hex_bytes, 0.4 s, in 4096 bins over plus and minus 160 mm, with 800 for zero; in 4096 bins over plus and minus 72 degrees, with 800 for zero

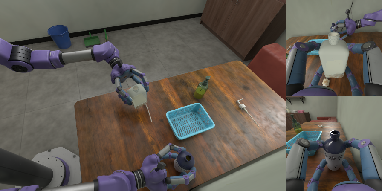R 179 638 135, 91 24 33, 8 69 -72, 83, tips 0 -52 179, 53 2 179, 1 50 178, -50 -1 178. L -11 570 419, 57 36 -74, -55 -51 -66, 103, tips 0 61 178, 61 -1 178, 1 -61 178, -61 1 178. Camera 1471, 3 80 59, 100 -3 0

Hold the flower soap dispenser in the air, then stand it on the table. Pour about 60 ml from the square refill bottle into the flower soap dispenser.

8596F27948377DD7EEA748008008007FD7E780080080080080A80D7F5C2481695185E6FF9E68CC80080080080080E8008008008008057F47FF
